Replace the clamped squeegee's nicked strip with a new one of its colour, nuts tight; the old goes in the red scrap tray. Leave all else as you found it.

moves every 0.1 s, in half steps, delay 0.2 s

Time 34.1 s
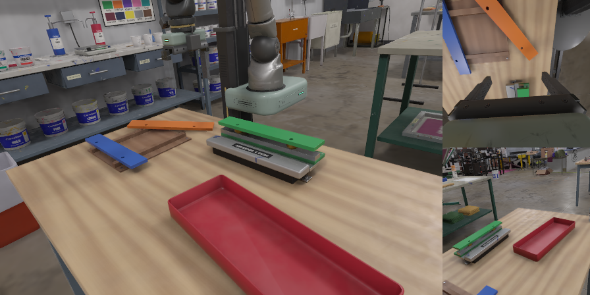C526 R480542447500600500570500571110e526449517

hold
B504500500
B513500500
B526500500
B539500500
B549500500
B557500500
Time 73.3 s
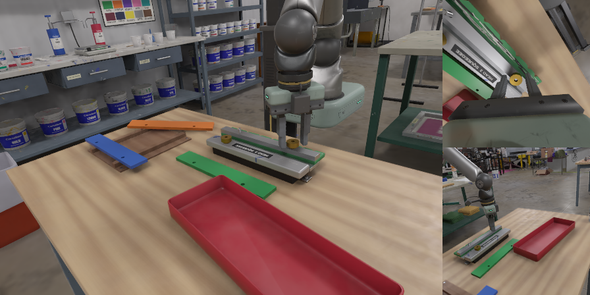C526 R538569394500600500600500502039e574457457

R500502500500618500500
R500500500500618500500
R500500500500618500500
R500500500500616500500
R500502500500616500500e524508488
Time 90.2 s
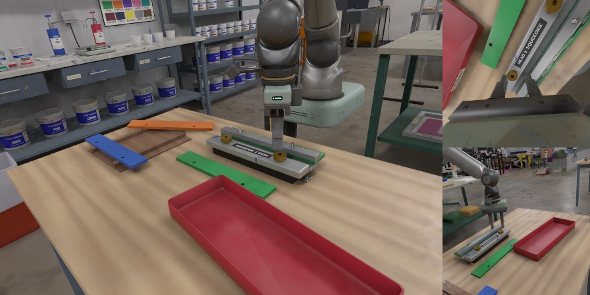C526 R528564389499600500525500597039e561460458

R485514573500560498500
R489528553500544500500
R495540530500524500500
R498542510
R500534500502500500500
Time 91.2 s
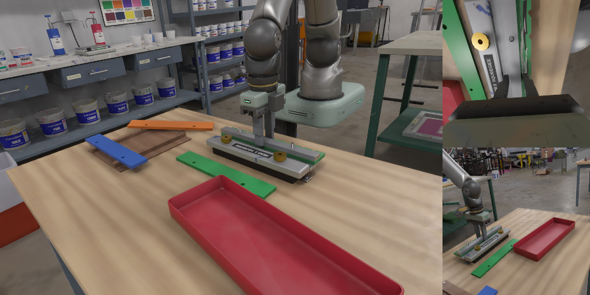C526 R524573408500600500570500571026e563455465

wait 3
R500488500
R498474500
R498464500
R502460502
R518462515
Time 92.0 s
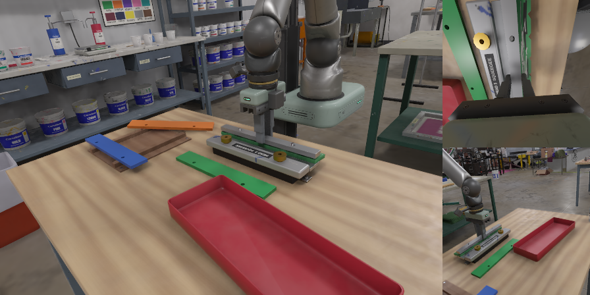C526 R524570407500600500570500571022e564455466

R533466532
R550478550
R559496559
R548522549
R531546532
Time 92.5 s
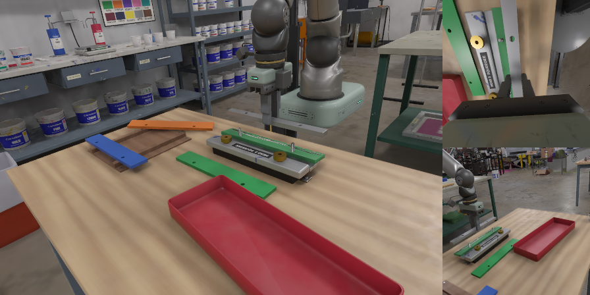C526 R531562414500600500570500571022e570449475

R514562513
R504566503
R500560500
R500548502
R500530502
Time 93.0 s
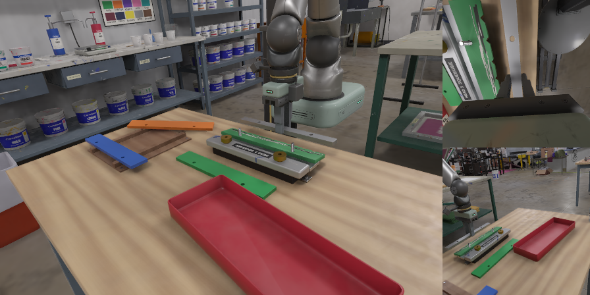C526 R538574421500600500570500571022e571449474

R500514500
hold
R500502500500500500532
hold
hold
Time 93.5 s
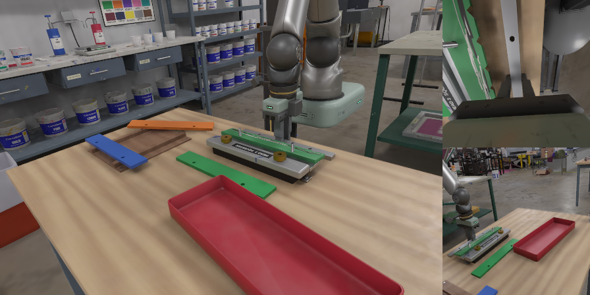C526 R538582422500600500570500571022e568452469

hold
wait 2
R500472498495500503500
R497442495493500507500
R488426488492500509500
R474428473492500509500
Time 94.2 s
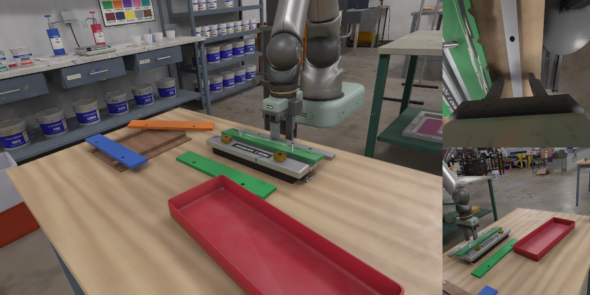C526 R538580421499600499570501571054e569451471

R455456455492500509500
R441494443492500509500
R455526455495500505500
R479540480
R493540493
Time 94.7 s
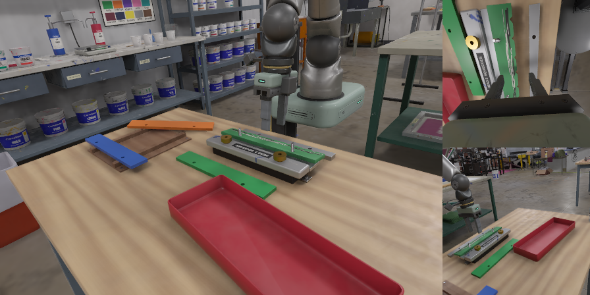C526 R529567412491599491570512571054e571449475

R498532498
R500520500
R500510500
R502504500
hold
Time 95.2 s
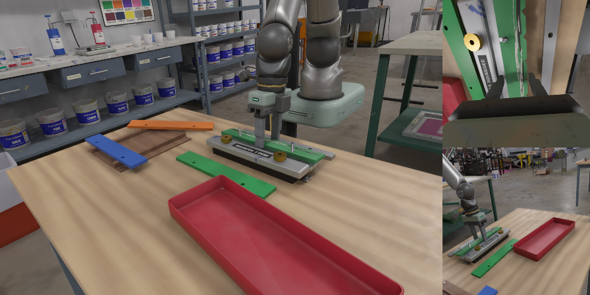C526 R526575409490599491570514571054e567453468

hold
R500500500500500500460
R500500500500500500460
R500502500500500500460
R500502502500500500490
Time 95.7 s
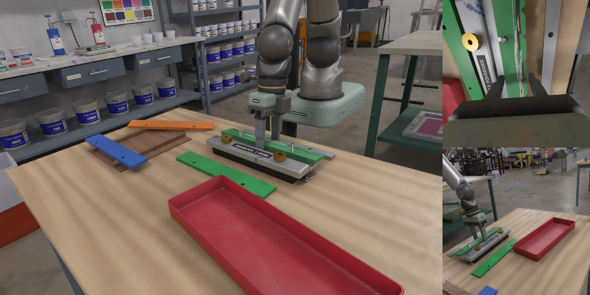C526 R526576409490599490570514571054e567453467

R500500502500500500490
R500500502500500500490
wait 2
R500484502512500488500
R500464502520500479500
R500454500513500486500
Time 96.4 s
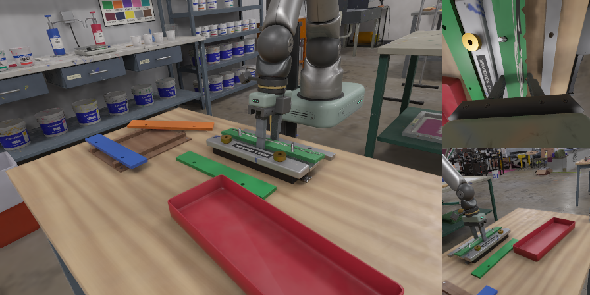C526 R526576409490599490569514571046e567453467

R500448502
R502448502
R503454505
R504472503502500498500
hold
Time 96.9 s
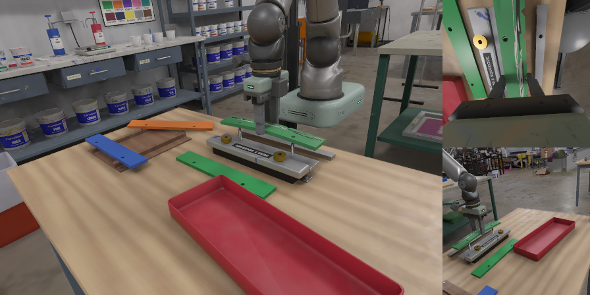C526 R527564410500600500570501571046e567451470

R500500498500500500500
hold
hold
hold
B503500500
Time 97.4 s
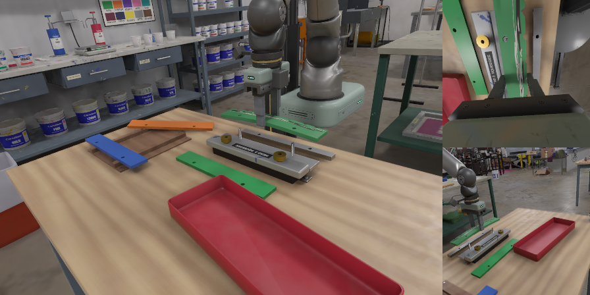C526 R527561410500600500570500571046e568451472

B514500500
B529500500
B542500501
B552500501
B557500500
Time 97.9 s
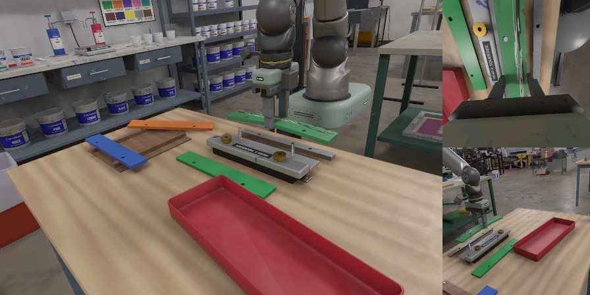C526 R533561404500600500570500571046e573451468

B558500500
B553500501
B544499501
B532499500
B518501500
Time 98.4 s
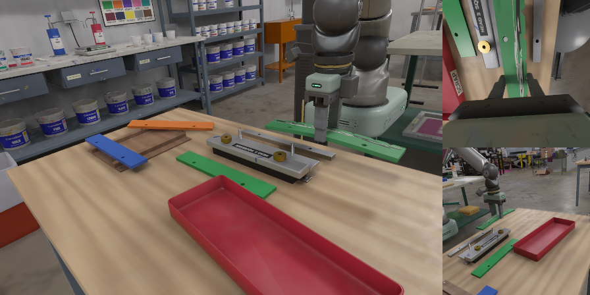C526 R555561383500600500570500571046e594451447

hold
hold
hold
hold
hold
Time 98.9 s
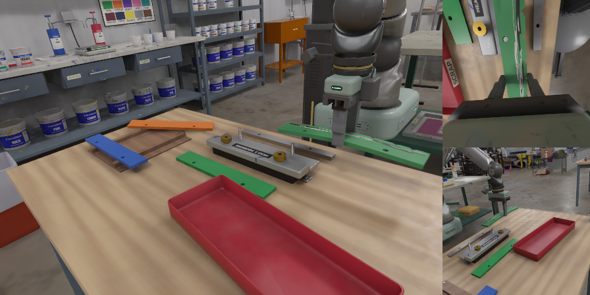C526 R559561378500600500570500571046e600451440

R481500482500502500500
R458500462500504500500
R440500447500504500500
R434500439500506500500
R428500434500506500500
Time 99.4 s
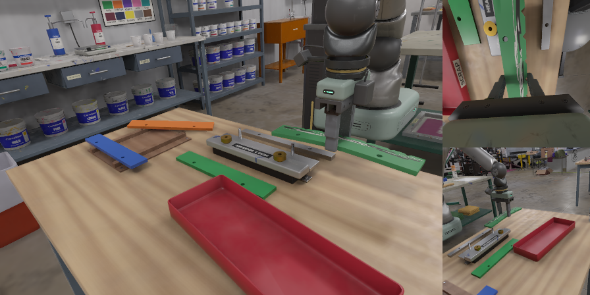C526 R553561373500600500571500570046e598453437

R426500434500506500500
R426500436498506502500
R428502434498506502500
R428500434500506500500
R426500434500506500500
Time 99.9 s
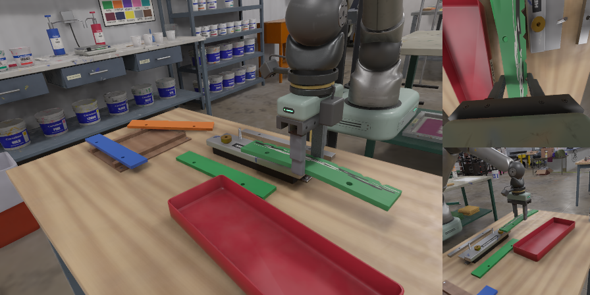C526 R534561355500600500575500566046e586466422

R426500434498506502500
R428500434498506502500
R441500445498506502500
R456498460
R478496478500502502500
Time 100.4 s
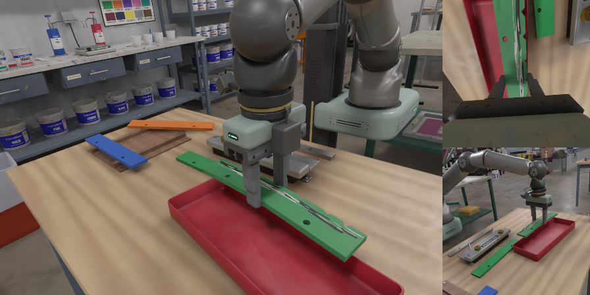C526 R514562337500600501579499562046e572490408

R491498492500502500500
hold
hold
hold
hold
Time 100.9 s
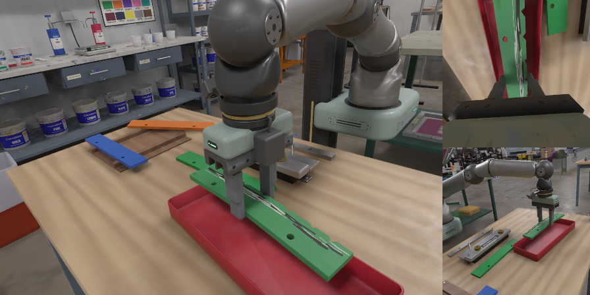C526 R510562333500600500580500560046e567504404

R500522500
R500546500
R500560500
R500562500
R500558500
R500548500
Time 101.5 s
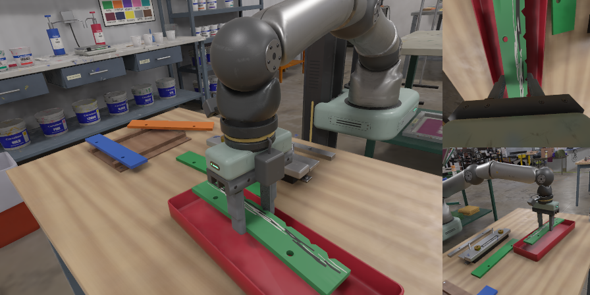C526 R510570333500600500580500560046e567505403

R500528500
R500512500
R500502500
R500502500500500500510
R500502500500500500508
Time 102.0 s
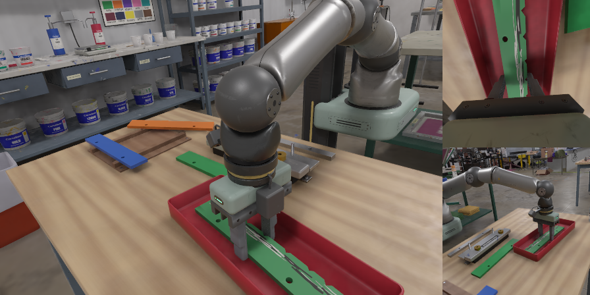C526 R510581333500600500580500560046e566508402

hold
hold
hold
hold
R500472500
R500444500
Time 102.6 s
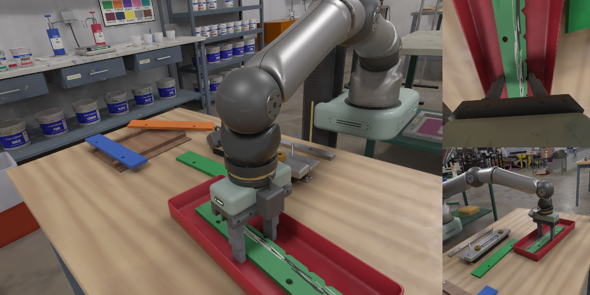C526 R510581333500600500580500560054e566508402

R499420504
R498416512
R491434541500496500500
R483468572500494500500
R480488590500494500500
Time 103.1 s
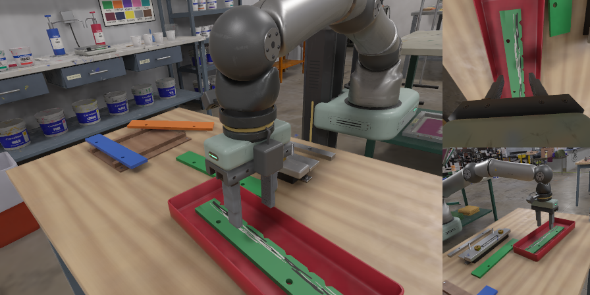C526 R510564335500600500580500561054e567502404

R479498594500494500505
R479504596500492500500
R479504596500492500500
R479502596500494500500
R479502596500494500500
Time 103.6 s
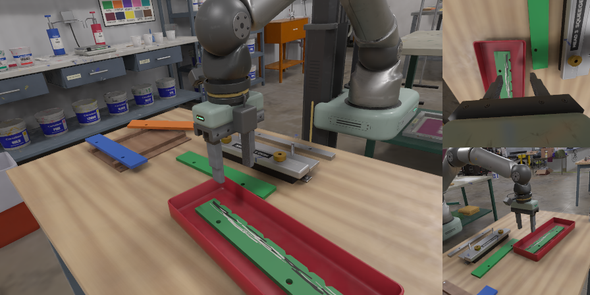C526 R504562360500600500575501566059e568481419

R477504593502494500500
R478504592502494500500
R482502578500494498500
R488500559500496498500
R493502529
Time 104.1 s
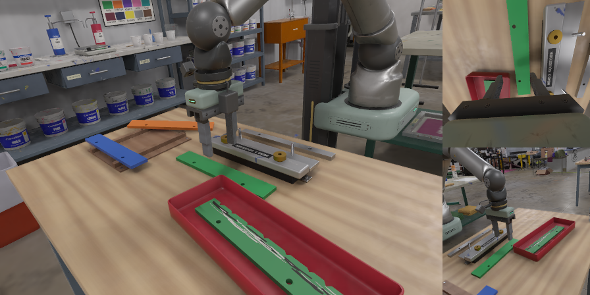C526 R498563386500600500571501570059e568471432

hold
hold
hold
hold
R500522500
R500546500
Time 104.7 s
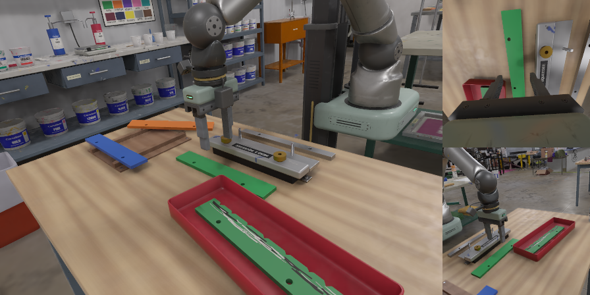C526 R497563391500600500570500571059e567469436

R500560500
R500562500
R500558498
R500548498
R500530500
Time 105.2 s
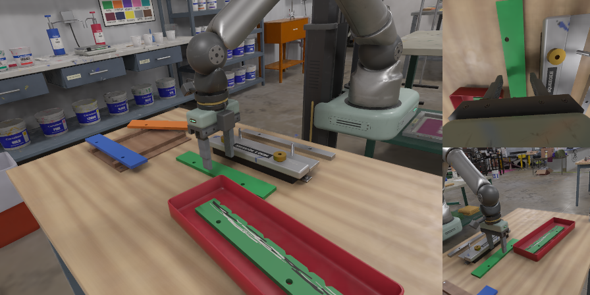C526 R496577391500600500570500571059e564473434

R500514500
hold
hold
R500498500500500502460
R500500500500500502460
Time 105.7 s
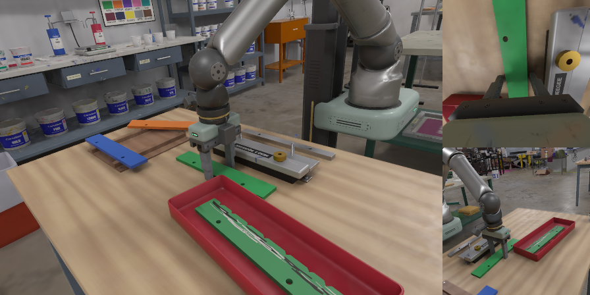C526 R497582391500600500570500571059e562476432

R500500500500500500460
R500500502500500500490
R500500500500500500490
R500500500500500500490
hold
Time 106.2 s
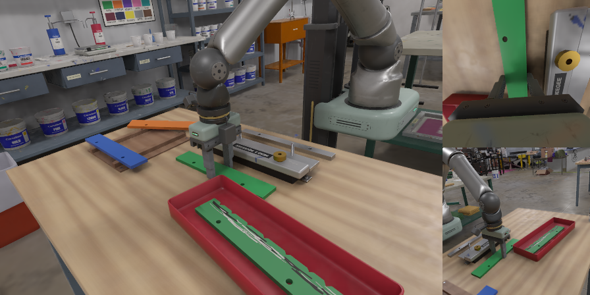C526 R497582391500600500570500571046e562476432

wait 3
R500472500
R500440500
R500412500
R508406503
R533424520
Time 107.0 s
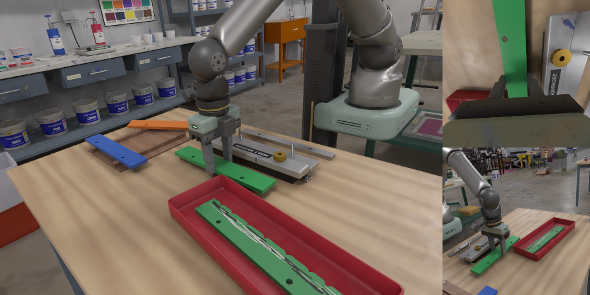C526 R497576391500600500570501571046e564473433

R562454537
R581480549
R586494552
R588502554
R582508551
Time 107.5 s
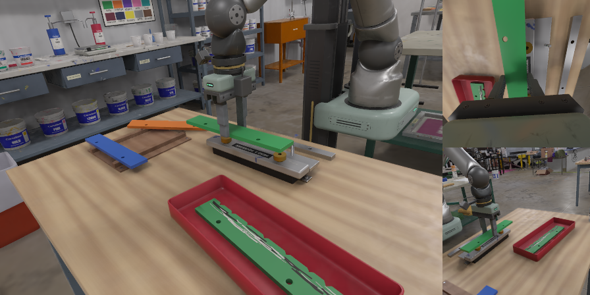C526 R508560398499600499570501571046e577459442

R559526535
R529540517
R511530506
hold
hold
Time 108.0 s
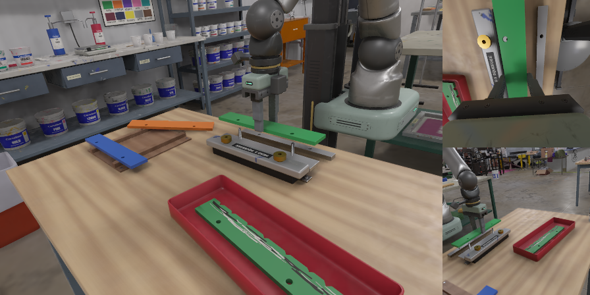C526 R526565409499600500570501571046e587452449

hold
hold
R498500500
hold
R498498500
hold
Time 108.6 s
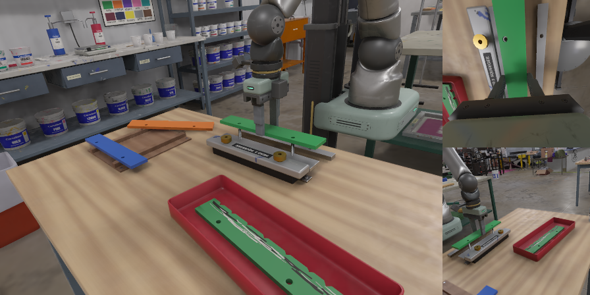C526 R526566409500600500570500571046e587452448

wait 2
R500500500
hold
R502504500
R502508500
R500508500
R500508500
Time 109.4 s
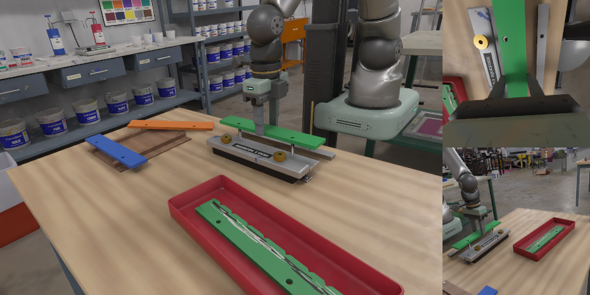C526 R526567409500600500570500571046e586452448

R500510500
R500510500
R500510500
R500508500
R500508500
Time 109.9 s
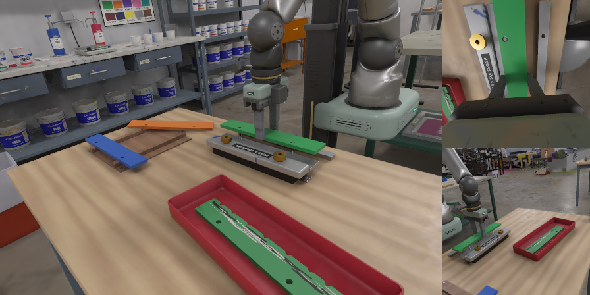C526 R526569409500600500570500571046e585453447

R500510500
R500510500
R500508500
R500508500
R500510500
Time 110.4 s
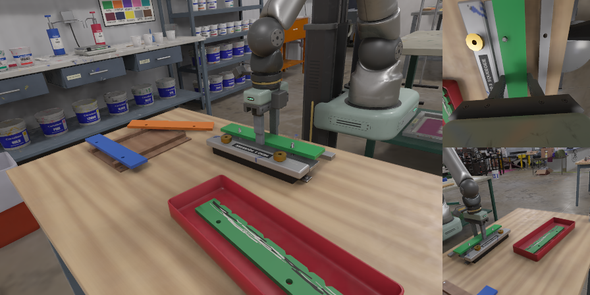C526 R526572409500600500570500571046e584454446

R500510500
R500510500
R500506500
hold
R502502500
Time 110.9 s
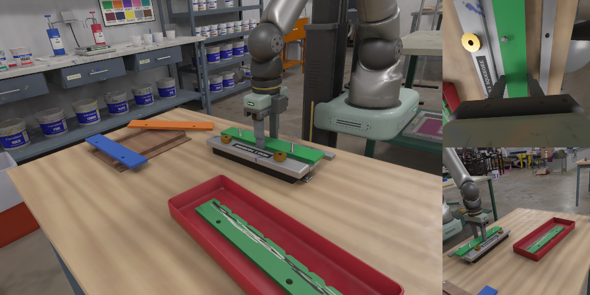C526 R526575409500600500570500571046e582455445

hold
hold
R500500500
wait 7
R500500500500500500510
R500502500500500500509
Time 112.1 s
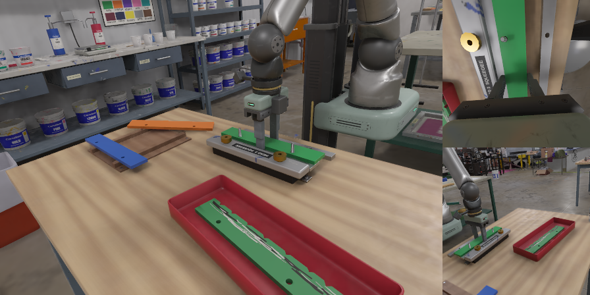C526 R526575409500600500570500571046e583455445

R498502502
hold
R500500500
hold
hold
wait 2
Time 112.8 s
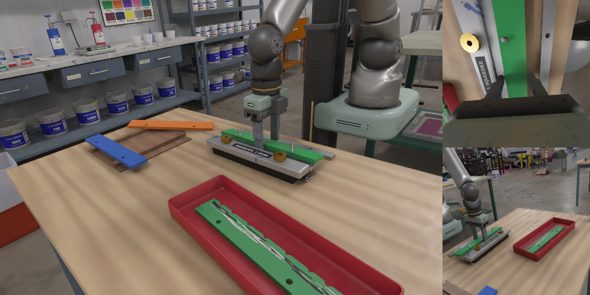C526 R526576410500600500570500571055e582455445

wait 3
R502474500
R509450508
R531456532
R552478552500498498483
R553492554
R541502542
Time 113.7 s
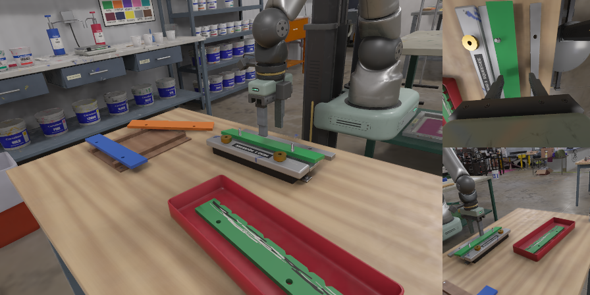C526 R531568414500600500570501571055e588451450

R522502524
hold
hold
hold
R500528500
R500556500
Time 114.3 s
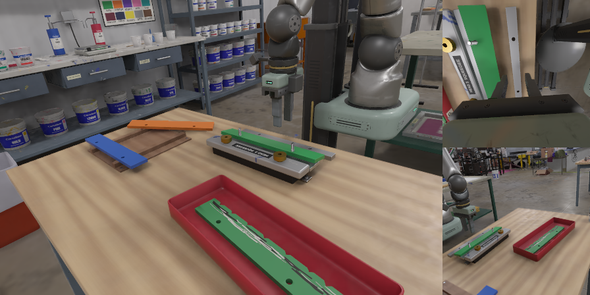C526 R538567422500600500570500572038e595447456

R500566500500502500500
R502558500
R502536500
R500514500
hold
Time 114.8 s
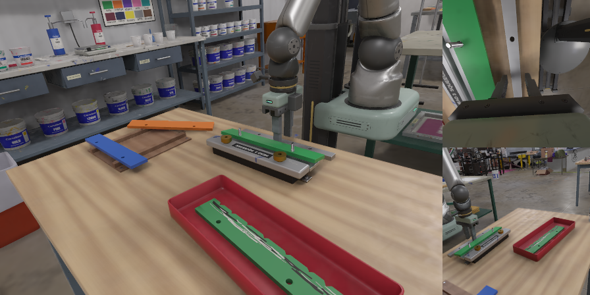C526 R538580422500600500570500571038e588451450

hold
R500500500500500500463
hold
hold
hold
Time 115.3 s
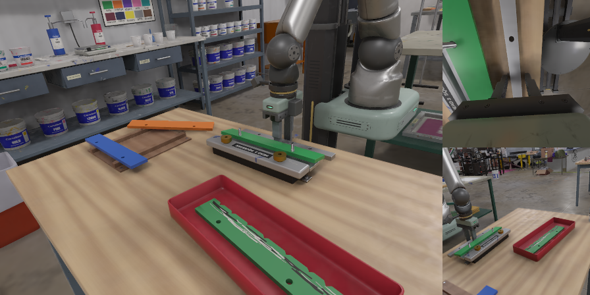C526 R538582422500600500570500571036e586452450

hold
hold
R500476500
R500450500
R500432500
R496428497
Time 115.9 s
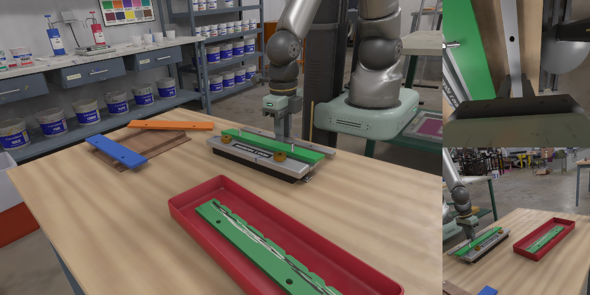C526 R538579422500600500570500571022e588451450

R483438483
R466454465
R448476448
R441496441
R452514451
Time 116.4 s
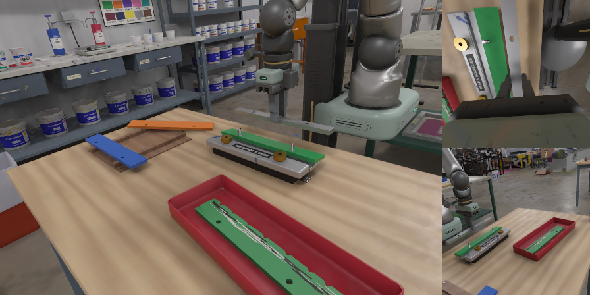C526 R533563417500600500570500571022e594448455

R471522470
R486516487
hold
hold
hold
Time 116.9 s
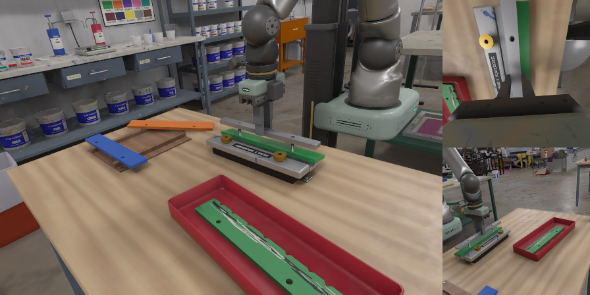C526 R524566407501600500570500571022e585453446

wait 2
R502500500
R502502500502500500500
R500506500
R500508500
R500510500
R500510500
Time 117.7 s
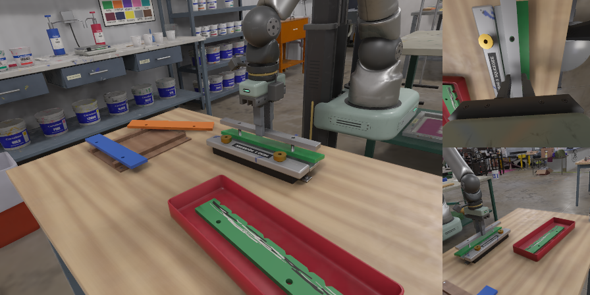C526 R524567407500600501570499571022e585454446

R500510500
R500508500
R500508500
R500508500
R500510500
